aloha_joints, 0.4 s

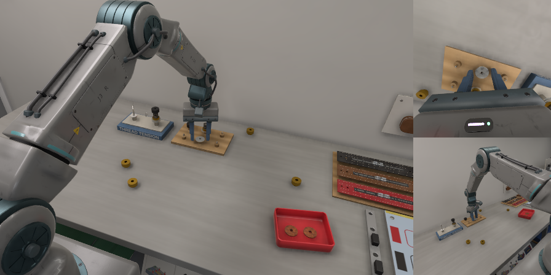R joints 2 59 -4 72 4 50 -29, 690 -49 854, -1 0 -100, -38 92 0, 41. Torso joints 559. Base. Camera -73 -326 1435, 77 26 -58, 33 -94 3
[0.035, 1.022, -0.072, 1.258, 0.073, 0.873, -0.510, 0.37, 0.559, 0.000, 0.000, 0.000]

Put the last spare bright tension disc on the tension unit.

[0.036, 1.025, -0.071, 1.258, 0.073, 0.870, -0.511, 0.21, 0.559, 0.000, 0.000, 0.000]
